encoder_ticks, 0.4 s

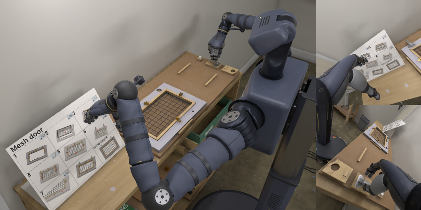R joints 76 77 -90 58 130 -87 -108, 440 -551 942, 0 0 -100, 11 99 0, 25, tips 15 27 125, 24 67 125, 6 67 125, -10 40 66, -22 39 60. L joints 56 70 -21 116 73 -97 32, 481 374 1168, 0 0 -100, -100 0 0, 96, tips 15 12 123, 21 -106 124, 4 -106 125, -13 -107 122, -28 -104 102. Torso joints 725. Base. Camera -81 951 1954, 39 -64 -66, -85 -52 0
2916,2920,1028,2713,3532,1056,824,25,15,27,125,24,67,125,6,67,125,-10,40,66,-22,39,60,2680,2848,1810,3366,2874,945,2407,96,15,12,123,21,-106,124,4,-106,125,-13,-107,122,-28,-104,102,725,0,0,2048

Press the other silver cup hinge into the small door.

2896,2908,1026,2699,3535,1069,813,26,15,27,125,24,67,125,6,67,125,-10,40,66,-21,39,60,2680,2848,1810,3366,2874,945,2407,96,15,12,123,21,-106,124,4,-106,125,-13,-107,122,-28,-104,102,725,0,0,2048
